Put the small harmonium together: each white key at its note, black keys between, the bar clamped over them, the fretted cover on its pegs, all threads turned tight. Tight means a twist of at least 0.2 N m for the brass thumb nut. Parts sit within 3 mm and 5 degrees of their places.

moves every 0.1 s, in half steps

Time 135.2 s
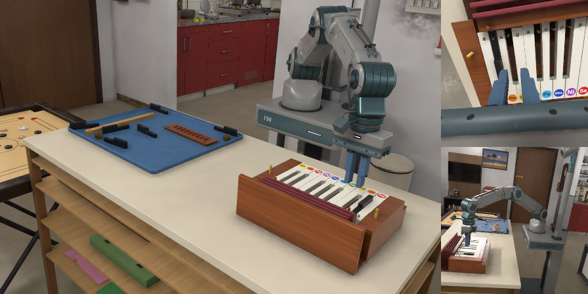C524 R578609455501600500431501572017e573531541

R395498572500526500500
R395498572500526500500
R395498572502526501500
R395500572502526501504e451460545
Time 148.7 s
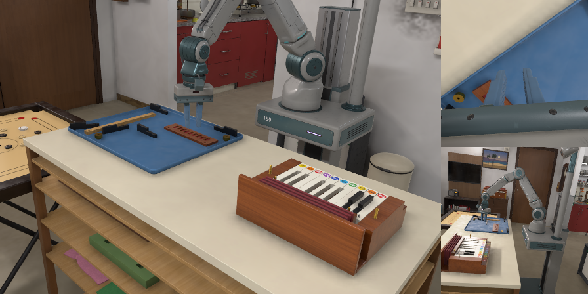C524 R481615549500600500407500464024e526501601

R409516587500472500500
R409516587500472500500
R411516588502472501500
R412514587502472501500
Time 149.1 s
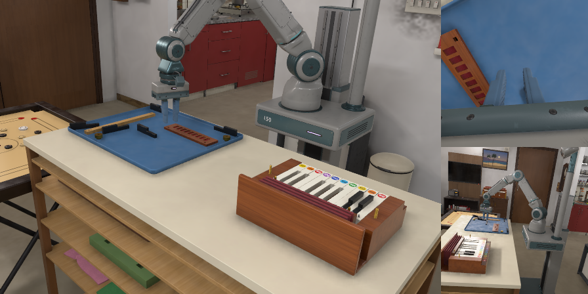C524 R463619565500600500415500448024e515506611

R412514587500472500500
R414514583500472500500
R422514577500474500500
R442510556501482503500
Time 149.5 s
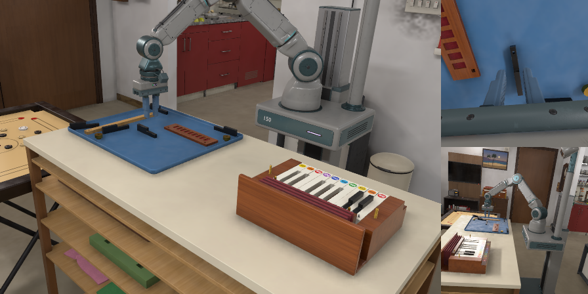C524 R444622584501600500428501431024e506515622

R465506535501490503500
R484502514
R495500504500498500500
hold
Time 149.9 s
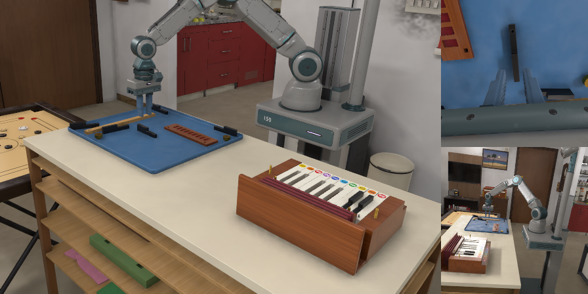C524 R437623590500600500433500426024e504517624

hold
R501516498500502500497
R499534497501502498500
R499550497
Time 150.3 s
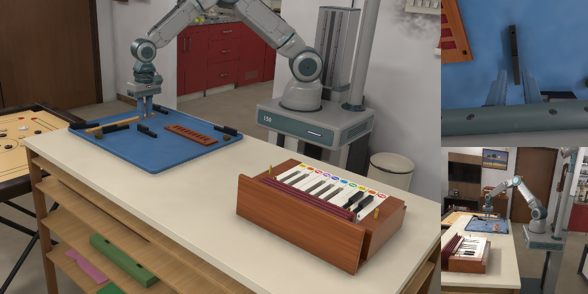C524 R437626590501600500433501426021e502519624

R499556497499500497500
R503544499
R500524500
R501508498
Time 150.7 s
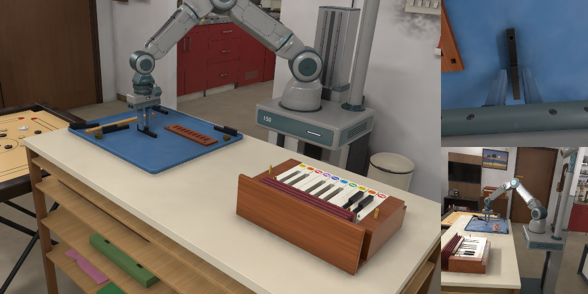C524 R437635590502600500433502426021e499524623

hold
hold
hold
R500500500500500500479
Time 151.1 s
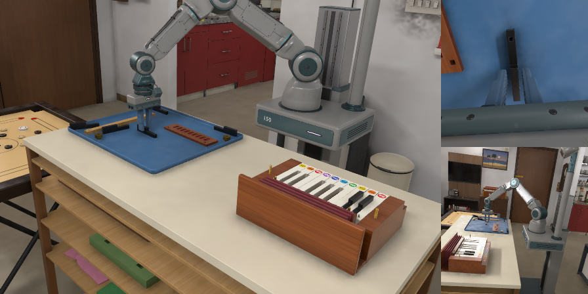C524 R437636590502600500433501426020e499524623

hold
hold
hold
R500494500
R500482500
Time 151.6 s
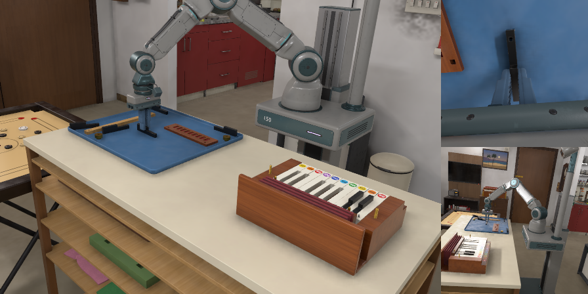C524 R437635590502600500433501426010e499524623

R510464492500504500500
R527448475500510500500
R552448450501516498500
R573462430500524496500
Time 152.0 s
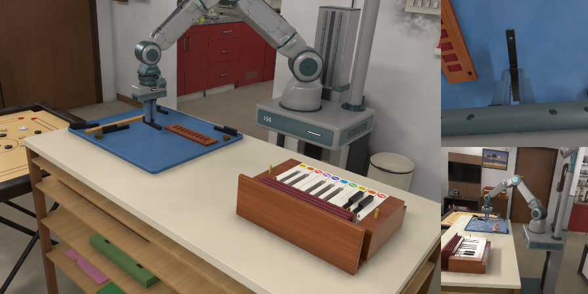C524 R445625582502600500426502433010e505516620

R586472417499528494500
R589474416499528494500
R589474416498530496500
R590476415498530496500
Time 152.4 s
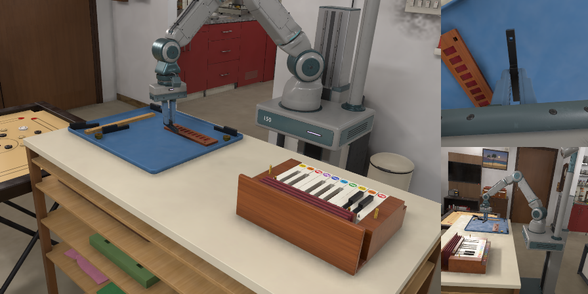C524 R465619564505600498413504451011e514508611

R590474415499528494500
R590474415499528494500
R590474415498530496500
R588474414498530496500
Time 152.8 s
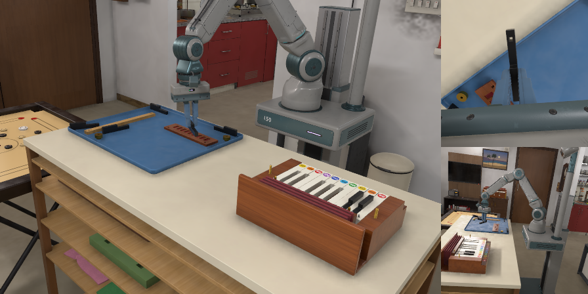C524 R485614545507600496404506471010e524502602

R588474413498528496500
R587476415498528496500
R589474416496530495500
R590474415496530495500
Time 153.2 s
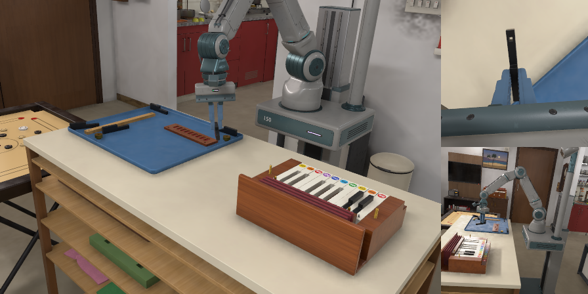C524 R504608527509599493401509493010e534498594

R588476413496528495500
R588480413498528496500
R588484413498530496500
R589490412495530497500
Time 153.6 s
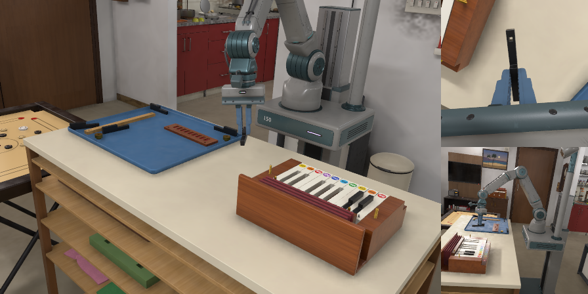C524 R524604508509599489402511515010e542498586

R589494412495530497500
R590498415495530497500
R589500412495530497500
R589500412495530497500
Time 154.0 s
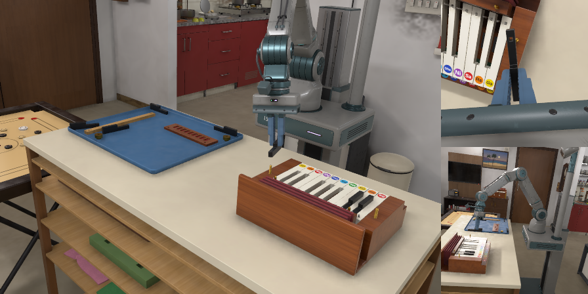C524 R544604489508598484408514536010e550500575

R589498412496530500500
R588498413496528500500
R590500415494528499500
R588500413494530499500e549534448
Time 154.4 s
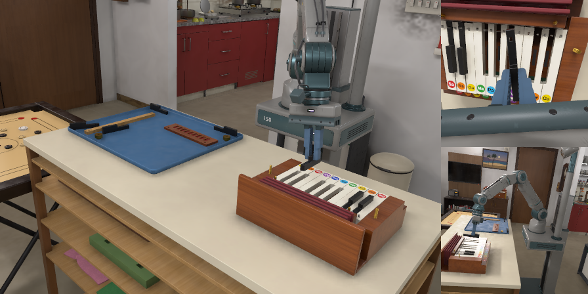C524 R563604471505598480418515555010e561506563

R576512427496526500500
R549534450496516500500
R525542475497508498500
R508534491498504499500
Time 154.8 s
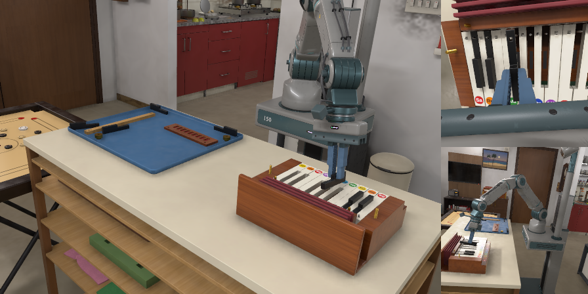C524 R573611461503597478425517564010e568514554

R501520498
R499508502
hold
hold
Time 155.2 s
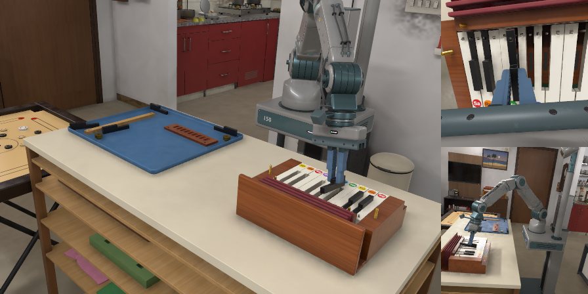C524 R573613461503597478425517564010e568515553

hold
R500502500
R499504497
R498506496
R498508499
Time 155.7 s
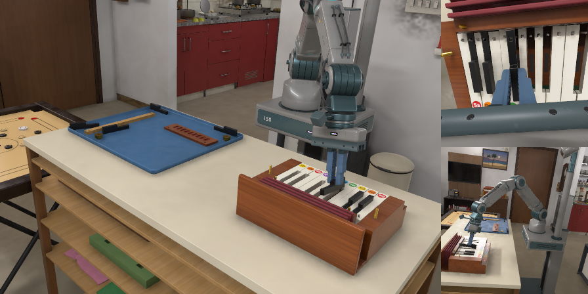C524 R573614461503597478425517564010e568515552

R497508501
R498504503501498498500
R498502503503500499500
R499504502506502501500
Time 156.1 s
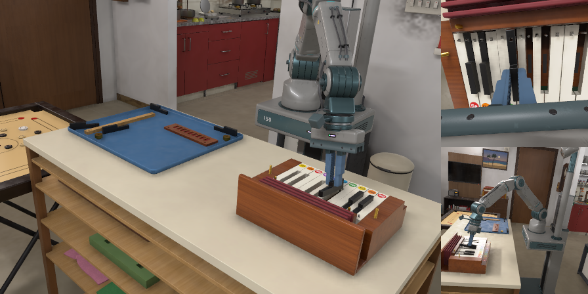C524 R572615461503598479425517564010e568516552

R502506501511500505500
R501506498515500507500
R502506497516502508500
R502508497517502506500
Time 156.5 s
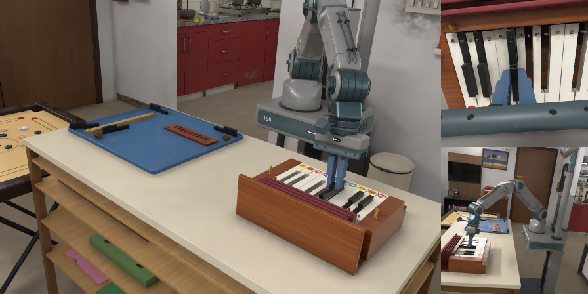C524 R573616461498600490425505566010e571521548

R502510497517502503500
R499510497512500500500
R501510498509500496500
R500510500506500494500
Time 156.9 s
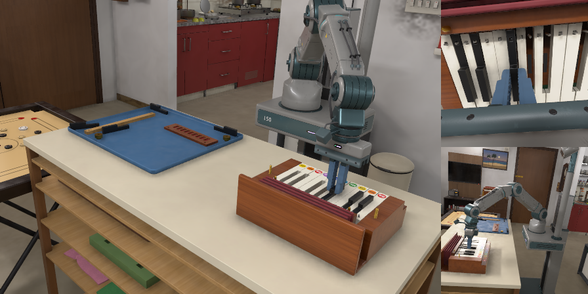C524 R573618460499600499426500567010e571527543

R500510500505500496500
R500506500
R500502500501500498500
R500500500
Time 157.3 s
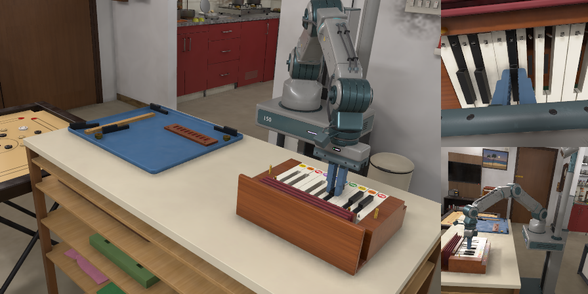C524 R573619460501600501425500567010e570529542

hold
R500500500500500500510
R500500500500500500504
hold
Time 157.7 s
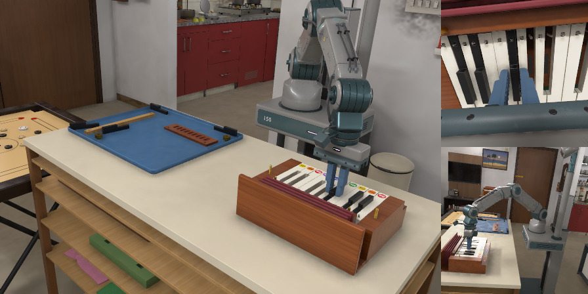C524 R573619460501600501426500567014e570529542

hold
hold
R500492500
R500480500
R496460507500498500500
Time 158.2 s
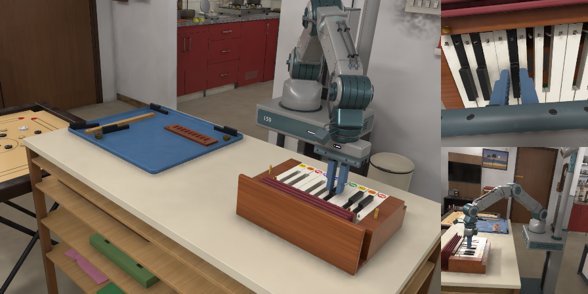C524 R573617460501600501425500567014e570529543

R487440518500496500500
R467448546500490500500
R446474577500482500503
R433494597500478500500
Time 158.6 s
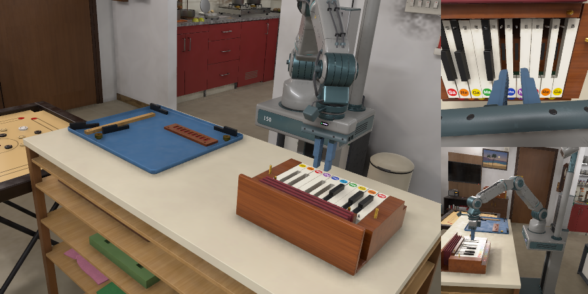C524 R564608472500600500419500559017e567517551

R429498604500476500500
R429500604502476501500
R430500602502476501503
R428500601503476499500
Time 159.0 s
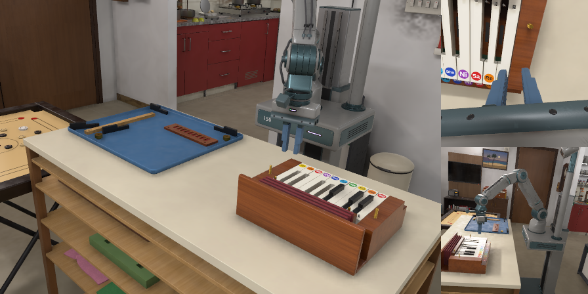C524 R549608495500600500410500543020e559504567

R428500601503476499500
R430500602500476500500
R430500602500476500500
R430498602502476501500
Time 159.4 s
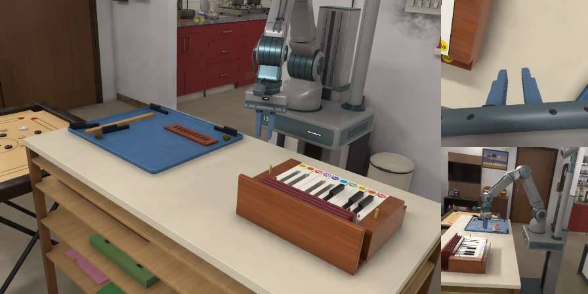C524 R535608514500600500404500528020e553496582

R430500602502476501503
R431502601502476501500
R428502601502476501500
R428506601500476500500
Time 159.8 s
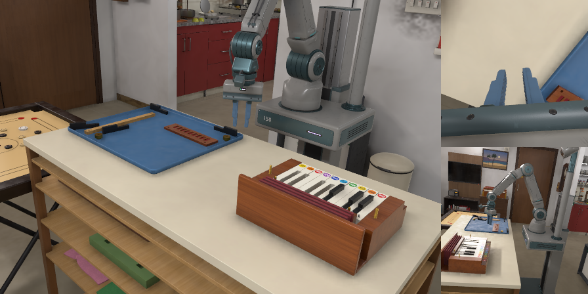C524 R519608536500600501400500510023e550491594

R430510602500476500500
R430510602502476501500
R431512601502476501500
R431512601502474501500
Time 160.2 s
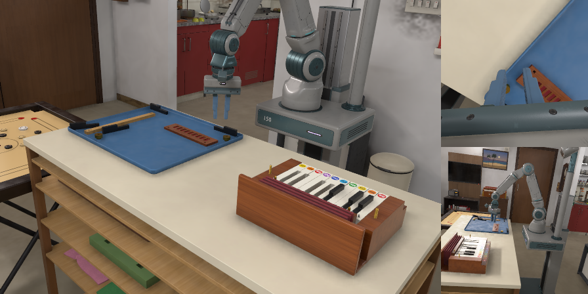C524 R502611561500600500401500489023e546490604

R431512601502474501500
R430512602502476501500
R430512602500476500500
R430512602500476500500
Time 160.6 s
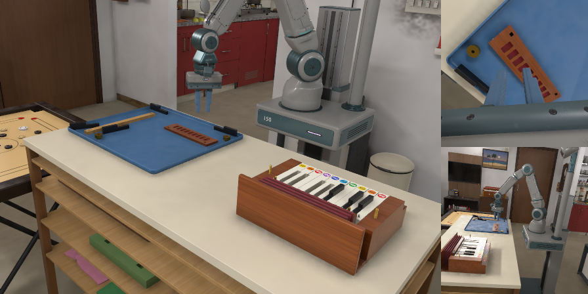C524 R487614583500600500404500471023e540490612

R431514601502476501500
R429512600502476501500
R431512601502476501500
R430512602502476501500
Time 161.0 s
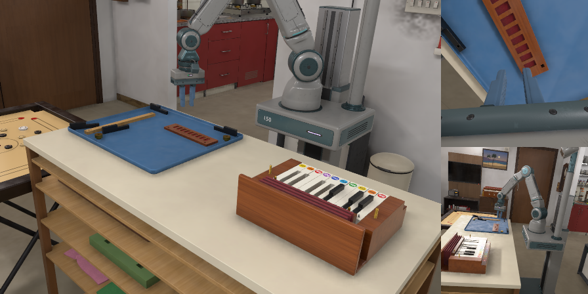C524 R471617604500600500411500454023e531494621

R430512602500476500500
R431514601500476500500
R431514601502476501500
R431512601502476501500
